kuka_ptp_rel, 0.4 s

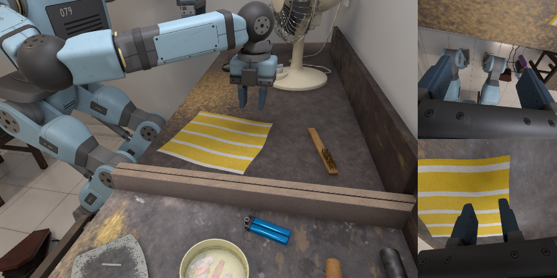R joints 75 29 -70 61 -108 95 -56, 773 -297 84, -1 0 -100, 100 -9 -1, 33. L joints 92 12 -84 90 92 -96 79, 563 -32 211, 0 0 -100, 0 -100 0, 94. Torso joints 163. Camera 836 -865 357, -25 80 -55, 96 25 -8

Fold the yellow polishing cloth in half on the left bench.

R: PTP_REL {A1 -0.91, A2 -8.21, A3 -1.30, A4 -13.46, A5 -1.96, A6 -5.46, A7 0.99}
